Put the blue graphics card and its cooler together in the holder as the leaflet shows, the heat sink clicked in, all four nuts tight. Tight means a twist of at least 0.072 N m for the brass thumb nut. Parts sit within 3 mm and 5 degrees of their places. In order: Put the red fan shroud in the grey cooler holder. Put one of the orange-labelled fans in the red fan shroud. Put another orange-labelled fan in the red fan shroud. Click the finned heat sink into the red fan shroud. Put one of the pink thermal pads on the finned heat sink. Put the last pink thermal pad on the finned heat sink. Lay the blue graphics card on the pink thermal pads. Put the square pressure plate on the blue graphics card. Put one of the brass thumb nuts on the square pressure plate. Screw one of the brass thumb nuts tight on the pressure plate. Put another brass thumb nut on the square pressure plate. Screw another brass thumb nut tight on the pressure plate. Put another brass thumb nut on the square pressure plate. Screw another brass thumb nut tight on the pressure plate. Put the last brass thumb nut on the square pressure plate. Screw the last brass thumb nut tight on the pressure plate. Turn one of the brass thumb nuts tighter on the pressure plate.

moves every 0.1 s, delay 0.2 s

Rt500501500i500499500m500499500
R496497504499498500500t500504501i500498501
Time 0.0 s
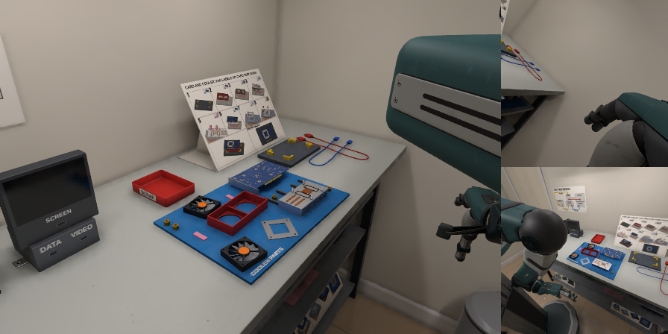C526 R605593381514588545535453581096t515488623i521606624m504606625e613497391

R490493512498494499500t500517504i500490503m500494501
R483487522496489498500t500508502i500494502m500498500
R477483530494486498500t500499500i500499500m500497500
R472479534493484497500
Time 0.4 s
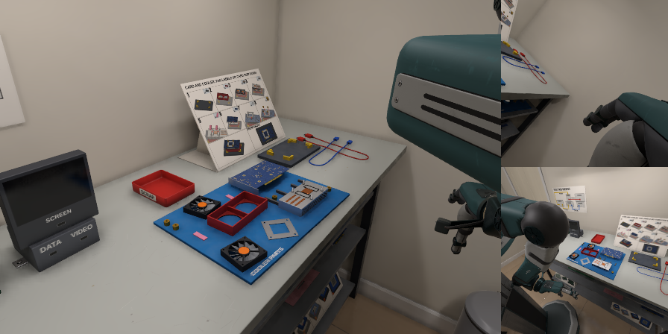C526 R602592384512589544530454584090t515497625i521600626m504603626e611494393

R468478537494484497500i500503499
R465477537494483497500
R463477536493484496500
R461476533493484496500
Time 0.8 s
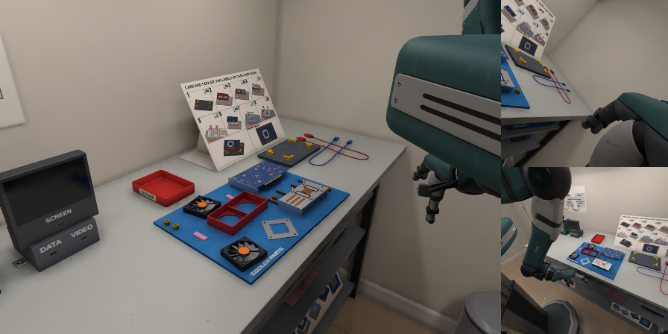C526 R590583398507592538509461592092t515493624i521598627m504602626e596473397

R458477531494484496500
R455478528495484496500
R453478526495484496500
R452479523495485496500
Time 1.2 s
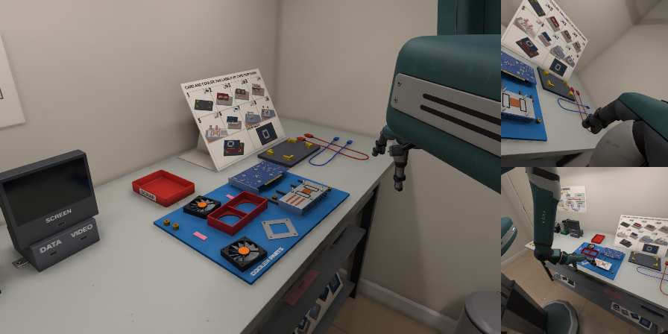C526 R574574412505595531485470594093t515492624i521599626m504602626e580450393

R451479521495485496500
R450479518496485496500
R449479516496485495500
R448480513496486495500
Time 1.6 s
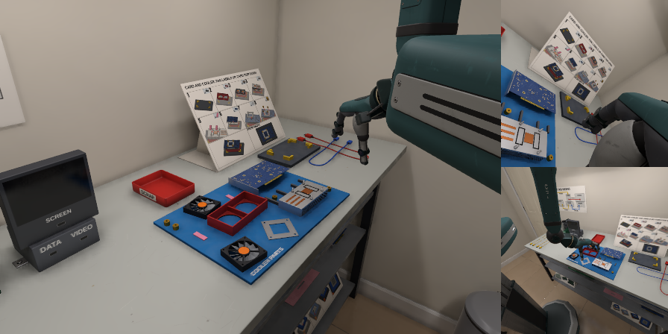C526 R555566421505597525463478590093t515492624i521599626m504602626e568434384

R447481510496486496500
R446481507496486496500
R445481504497486496500
R445482501497486496500
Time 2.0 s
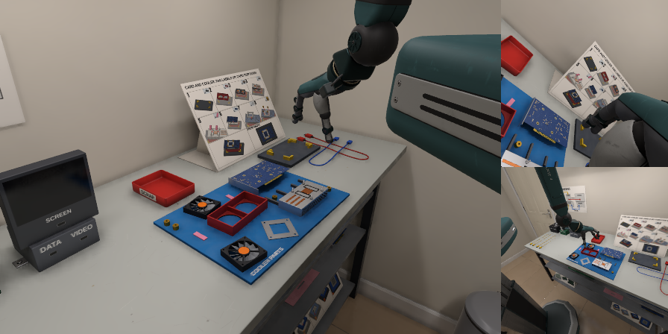C526 R534558426507597521444487582093t515492624i521599626m504602626e559425375

R445482500497487496500
R446482500497487496500
R449483500498488496500
R457486499498490497500
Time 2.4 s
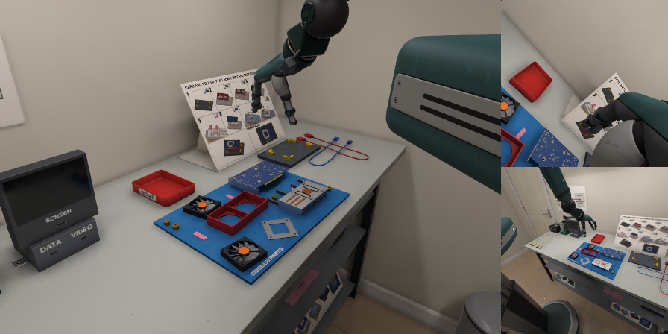C526 R512550427510598518428494570093t515492624i521599626m504602626e551421367

R467490499499493497500
R480494499499496499500
R491497499500498500500
hold
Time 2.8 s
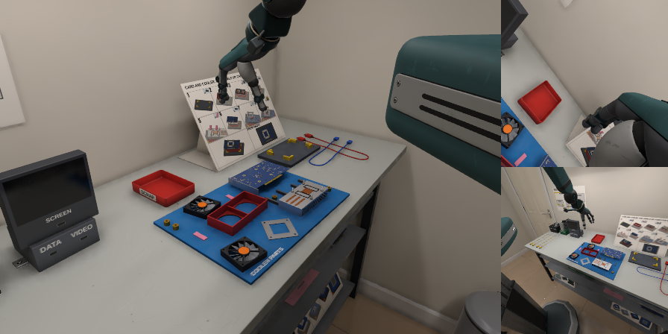C526 R496545427513598518420500560093t515492624i521599626m504602626e546421363

R499500500500500500500
R500500500
hold
R500501500
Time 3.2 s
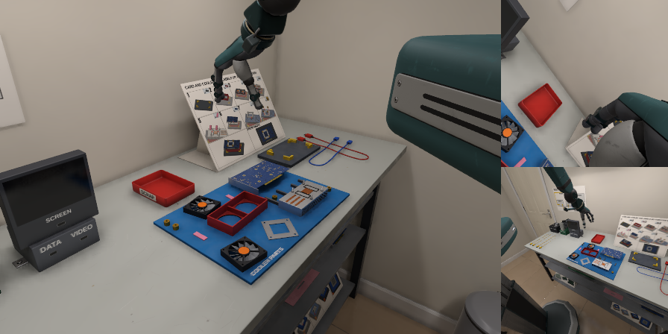C526 R495544427513598518419500559093t515492624i521599626m504602626e545421363

R500505500e500505500
R500511500e500511500
R500516500e501516499
R500520500e500520500
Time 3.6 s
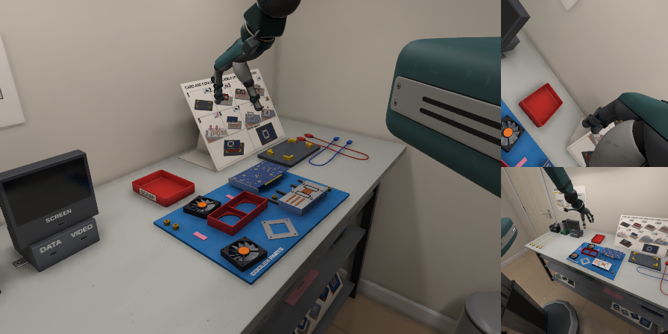C526 R495546427513598518419500559094t515492624i521599626m504602626e545422363

R500525500e499523501
R500528500e498525503
R500523500e499522501
R500520500e500520500
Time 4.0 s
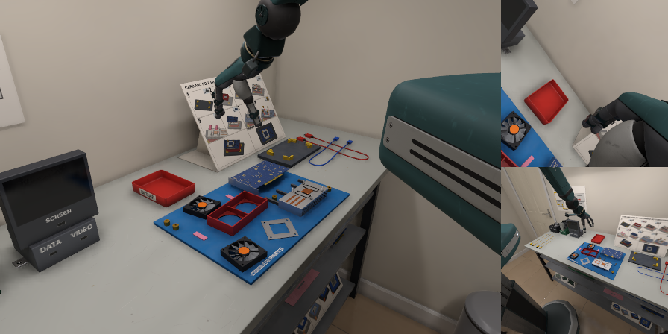C526 R495555427513598518419500559094t515492624i521599626m504602626e545430363

R501520500e500520500
R501520500e500521500
R500521500e500521500
R500520500e500521500
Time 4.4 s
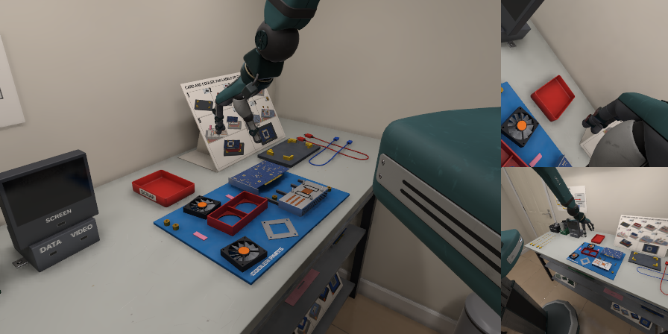C526 R495564427513598518419500559094t515492624i521599626m504602626e544439364

R500520500e500520499
R500521500e500521500
R500521500e500521500
R500521500e500521500
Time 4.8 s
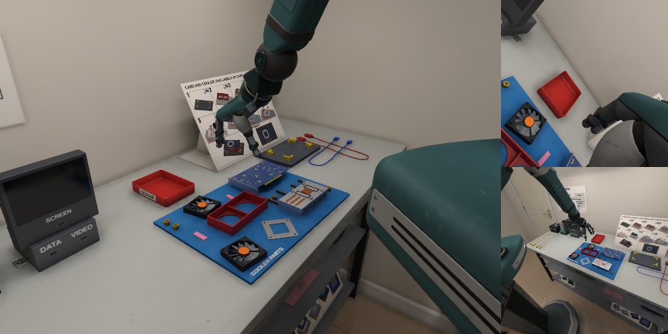C526 R495573427513598518419500559094t515492624i521599626m504602626e544447364

R500519500e501520499
R500522500e500522500
R500522500e500522500
R500521500e500521500
